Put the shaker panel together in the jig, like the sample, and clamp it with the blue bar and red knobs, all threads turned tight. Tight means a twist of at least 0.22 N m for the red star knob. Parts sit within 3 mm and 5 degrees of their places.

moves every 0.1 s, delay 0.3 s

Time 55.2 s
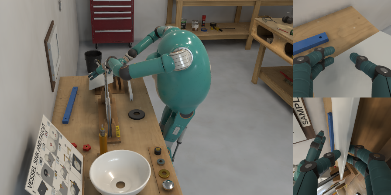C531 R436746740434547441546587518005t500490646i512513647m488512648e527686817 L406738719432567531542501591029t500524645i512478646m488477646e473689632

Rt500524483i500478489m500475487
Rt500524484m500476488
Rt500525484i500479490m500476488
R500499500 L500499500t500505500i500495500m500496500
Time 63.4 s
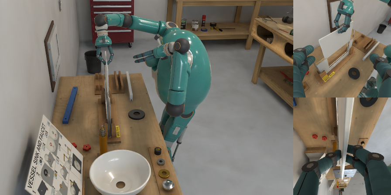C531 R445673628515590458597496525000t500493645i512510646m488509647e465638720 L500644591429544555561501579110t500564646i512437647m488437647e539691544

R497517503499500498500
R498524502
R500529501499500500500
R500533500
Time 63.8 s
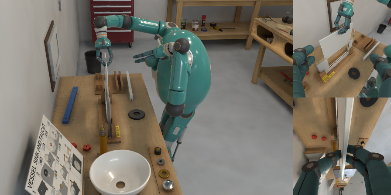C531 R444678629517589457597494525000t500493645i512510646m488509647e463641721 L500644591429544555561501579110t500564646i512437647m488437647e539691544

R500534500
R501533500
R500533500
R500533500
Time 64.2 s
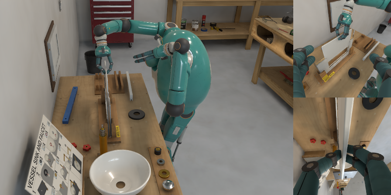C531 R444691629517588456597494525000t500493645i512510646m488509647e462649724 L500644591429544555561501579110t500564646i512437647m488437647e539691544

R500532500
R500526500
R500520500
R500514501
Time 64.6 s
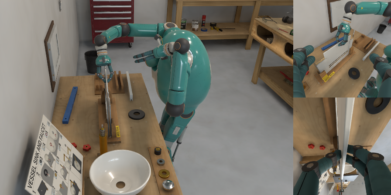C531 R444706629517588456597494525000t500493645i512510646m488509647e461657725 L500644591429544555561501579110t500564646i512437647m488437647e539691544

R501510501
R500507500
R500506500
hold
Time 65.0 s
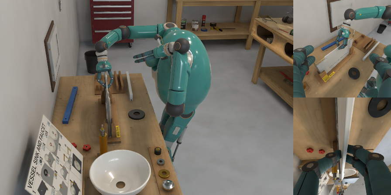C531 R444712629517588456597494525000t500493645i512510646m488509647e461660725 L500644591429544555561501579110t500564646i512437647m488437647e539691544

hold
R500501500t500520489i500485494m500483493 L494503503500499498500t500495500i500503500m500504500e509500498
Rt500507497i500495498m500494498 L486506506500498496500t500488500i500511500m500511500e519497496
R500497500t500499500i500501500m500501500 L475511510500497492500i500511500m500511500e526491494
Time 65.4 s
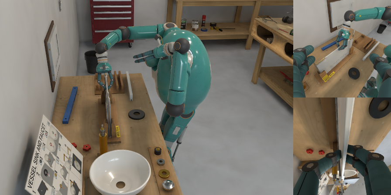C531 R444714629517588456597494525000t500493645i512510646m488509647e461661725 L500644591429544555561501579110t500564646i512437647m488437647e539691544

R500491501t500498500i500502500m500502500 L466517512500496489500t500492500i500511500m500511500e519486494
R500479504t500497500i500503500m500503500 L461522513500495488500t500496500i500511500m500511500e508484495
R503472509500501500500t500501499i500499499m500499499 L459525513500495488500t500496500i500511500m500512500e501482495
R511475519500501501500t500496500i500504500m500504500 L459525512500495488500t500494500i500511500m500512500
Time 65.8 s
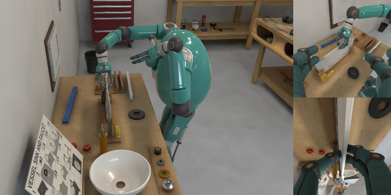C531 R444712629517588456597494525004t500490645i512512646m488511647e461660725 L490649595432552552558495581087t500553646i512448647m488449647e547687542

R520484529499501502500t500486500i500513500m500512500 L460527509500494487500t500492500i500512500m500511500
R524496537499501503500t500478501i500521501m500520500 L460528508499493487500t500491500i500505500m500505500
R526507542499501503500t500481500i500516500m500518499e503495550 L460529506499493488500t500492500i500505500m500504500
R525514544499501503500i500509500m500511500 L461529504499493489500t500491500
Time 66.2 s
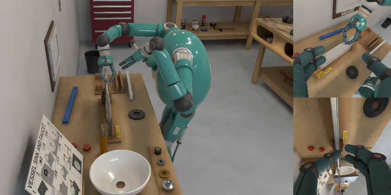C531 R449703637515588455597496524014t500485645i512517646m488516647e459654735 L473660600440565547550485585067t500546646i512462647m488463647e547678540

R522515543499500503500m500505500 L463529502498493489500t500494499i500507499m500507499e490453501
R518516539499500502500 L467528498498493490500t500496500i500501500m500501500
R514513536500500502500i500501500 L471524495499494491500t500491499i500507499m500507499e479482504
R513513535500501502500 L472524495499494492500t500499500i500498500m500498500e468507504
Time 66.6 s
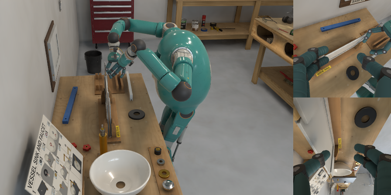C531 R459707655509588454598502522049t500466645i512532646m488532647e462654757 L457673602449576540538479590052t500536646i512467647m488467647e543660539

R513517539499501502500 L469529493498493491500i500498500e460522506
R512517545499501503500 L468532490497492490500
R512520549499501503500 L469537488497492488500
R511519548499501503500 L471535484496492489500
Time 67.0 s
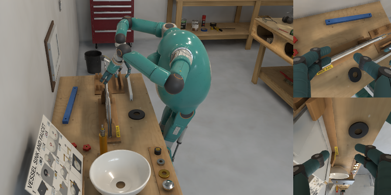C531 R465713671505588452598505521050t500466645i512533646m488533647e467655773 L445684599456583534527476593047t500533645i512469646m488469646e530660541

R510520548500501503500 L474535479496492489500
R509520548500501503500e537498541 L477536476496491490500
R507521548499501503500e541495539 L480536473496491490500
R506521549499501503500 L484535471496491490500
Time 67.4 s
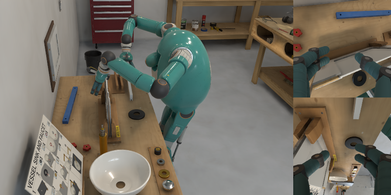C531 R470721691500587451598510519050t500466645i512533646m488533647e480658793 L432700592468591525511477597049t500534645i512467647m488467646e516668546

R505521549499501504500 L487534468495491490500
R504521549500501504500 L490534466494491490500
R503521549500501503500 L493534465494491491500
R501522548499501503500 L496533464494491491500
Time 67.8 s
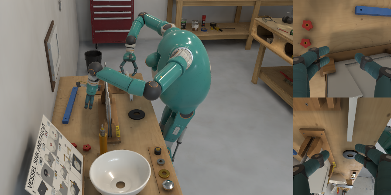C531 R473730712495586449597515517050t500466645i512533646m488533647e499656809 L425715580480597516495482598049t500534645i512467647m488467646e508673551

R500523546499501503500 L499533464494491491500
R499522542 L502534465494492492500
R499518531500500501500 L503536469495493494500
R499512519500500501500 L504536473496494495500
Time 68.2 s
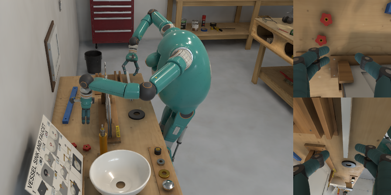C531 R474740732490585448597520515050t500466645i512533646m488533647e516651816 L423730564492599506481492598050t500534645i512467647m488467646e502676555

R500506509 L503528481497496497500
L502518489
R500500500 L501509495
hold
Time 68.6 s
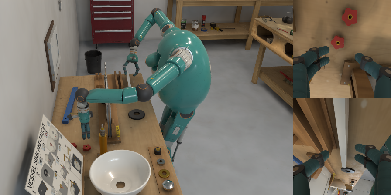C531 R473745742489585448597521515050t500466645i512533646m488533647e520651817 L425744553500600501472499596050t500534645i512467647m488467646e499681558

hold
hold
R500506496t500503500i500497500m500497500 L500505500500499499500
R499514493t500506499i500496499m500495499 L499512500500498499500
R499523488500500501500t500503500i500497500m500497500 L498521500500497500500t500495500i500504500m500503500
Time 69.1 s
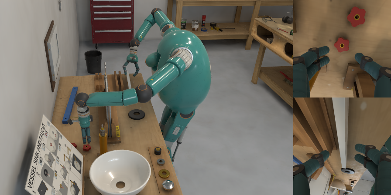C531 R473745742489585448597521515050t500466645i512533646m488533647e520651817 L425747551499600500472500596050t500534645i512467647m488467646e499682559

R499528485t500505499i500496499m500496499e480522495 L499526500499497500500t500498500i500502500m500502500
R499527484t500513497i500490498m500490498e479522493 L500528500t500494499i500505499m500505499
R499523486t500504501i500496501m500496501 L500524500t500496500i500504500m500504500
R499516491t500502501i500498501m500497501 L500516500t500496500i500505500m500510500
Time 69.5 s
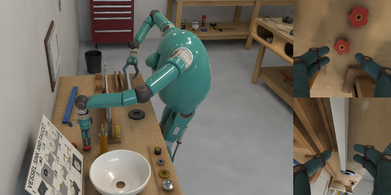C531 R473752738489585448596522515042t500470645i512530646m488529646e513658816 L424753551500600500468500595046t500532645i512469647m488468646e498685561

R501510495t500495501i500498501m500497501 L500510500t500496501i500504501m500504501
R500503498t500497500i500496500m500495500 Lt500501500i500504500m500498500
Ri500496500m500495500 L500502500t500495499i500503499m500504499
Ri500496500m500495500 Lt500484495i500511497m500514497
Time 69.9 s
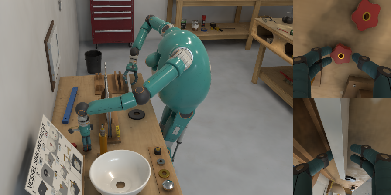C531 R473761733489585448596522515031t500476645i512524646m488524647e508665814 L424762551501600499468501595038t500528645i512473646m488474647e496688564

R500500500i500496500m500495500 Lt500474490i500518494m500520494
Rt500499500i500496500m500495500 Lt500473489i500520493m500521493
Ri500496500m500495500 Lt500475490i500518494
Ri500496500m500495500 Lt500481493i500513496m500516495
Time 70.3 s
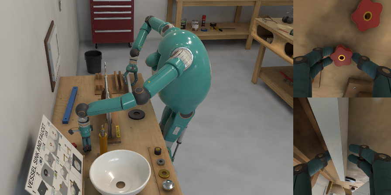C531 R473762733489585448596522515028t500473645i512520646m488518647e508665814 L424762551500600499468501595035t500527645i512475646m488474646e496688564

Ri500496500m500496500
Ri500496500m500497500
Rt500499501i500496501m500500499
Rt500504499i500497499m500496498
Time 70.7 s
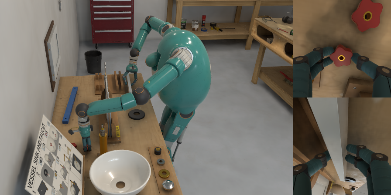C531 R473762733489585448596522515024t500473645i512515646m488512647e508665814 L424762551500600499468501595034t500526645i512476646m488474646e496689564

Rt500516495i500490495m500488495
Rt500525490i500483491m500481492
Rt500525490i500482491m500481491
Ri500482491m500480490
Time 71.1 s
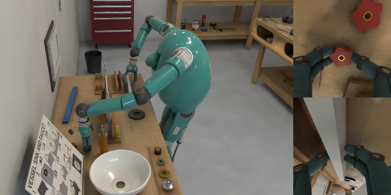C531 R473762733489585448596522515019t500475645i512512646m488509645e508665814 L424762551500600499468501595034t500526645i512476646m488474646e496689564

Rt500524489i500482491
R500499500 L500499500
R500496500t500524490 L500495500
R500490499 L500489500
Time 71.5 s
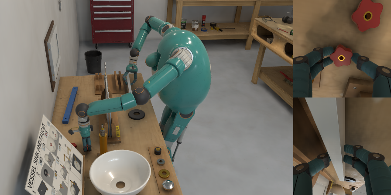C531 R473762733489585448596522515014t500478644i512510645m488508645e508665814 L424762551500600499468501595034t500526645i512476646m488474646e496688564

R499481493 L500476501
R498474486 L501464503
R496471475m500479489 L501454505
R495472465 L502451508
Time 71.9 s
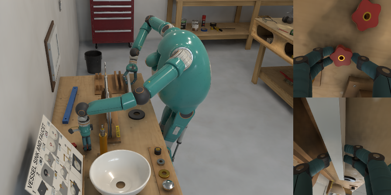C531 R473759732489585448596522515013t500478644i512510645m488508645e509663814 L424759551500600499468501595034t500526645i512476646m488474646e497686562

R494475459500499500500e474506486 L504451511501500500500
R494477458e470508483 L506452514500501501500t500480493i500515496m500517495
R493477457e467509479 L508452516499505503500
R494478457e467510476 L510452517499509506500
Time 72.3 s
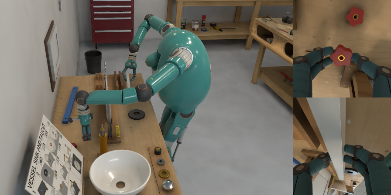C531 R471747721488585448596522515013t500478644i512510645m488508645e502663811 L425739554500600499468501595034t500526645i512476646m488474646e500677557

R493477456e466507472 L512451518499513509500t500477492i500517495m500519494e523483484
R493478456e467505469 L514453518499516511500t500474490i500519494m500522493
R493478457e468504466 L516457518499518512500t500473489i500520493m500523492
R493477457499499500500e470501465 L516455517500518513500
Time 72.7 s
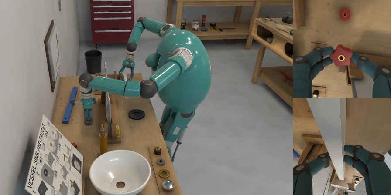C531 R468738702489585449596522516013t500478644i512510645m488508645e488667801 L429719561493600498477500597034t500526645i512476646m488474646e508669550

R494478457e471499462 L518456517501517513500
R493477457500499501500e473496460 L520455515501517513500
R492477457i500482492m500478488e476493459 L522455513502518513500
R493478459e479492459 L523457512503518513500
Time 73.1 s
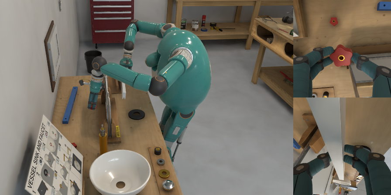C531 R465729684489585448596522516013t500478644i512510645m488508645e474667786 L435699568474597500503500600034t500526645i512476646m488474646e521660544

R494480463e483492464 L521462509504516511500
R494482468e487492468 L520467508504514509500
R494482468e490491468 L519467508504514509500e548429524
R493480464 L523462507505515510500e548436530
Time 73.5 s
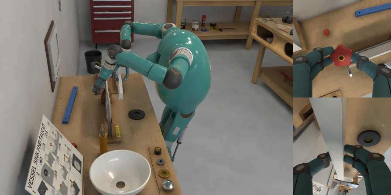C531 R461719666489585449596523517013t500479644i512510646m488508645e465664769 L445680574457590512528501596034t500526645i512476646m488474646e539645542

R492478461 L527458502507516512500
R491477458 L531459499508517512500
R491477457500499500500 L533463498508518511500
R489477459 L536467497509518510500
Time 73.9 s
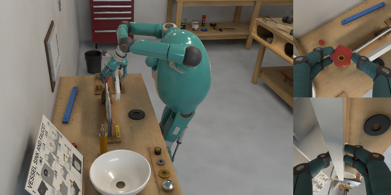C531 R458711651489585449596523517013t500479644i512510646m488508645e461660753 L454665578449582527548501588034t500526645i512476646m488474646e560621552

R488480463 L537476495509518509500
R490485472 L535492493508515508500e524514501
R494491483 L529506493506512506500e519517499
R497496493 L519514495504508503500t500474489m500522492e512517497
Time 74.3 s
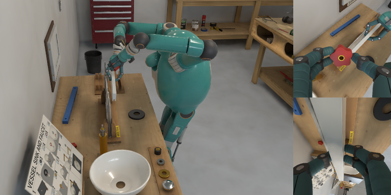C531 R454702633489585449596523518013t500479644i512510646m488508645e460655736 L469650577447569550568500573034t500526645i512476646m488474646e574622555

L510514497502504501500t500477491i500517494m500520493e506513496
L504508499t500482494i500514496m500516495
R500499500
hold
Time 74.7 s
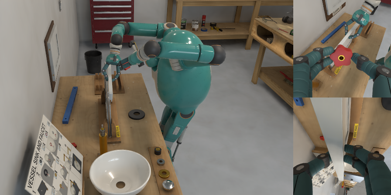C531 R451699626489585449596523518013t500479644i512510646m488508645e460654731 L479652575450560563578500562034t500526645i512476646m488474646e581628555

hold
R500500501500500499500
R500500501500499498500t500523490m500477487
R499501502500499496500
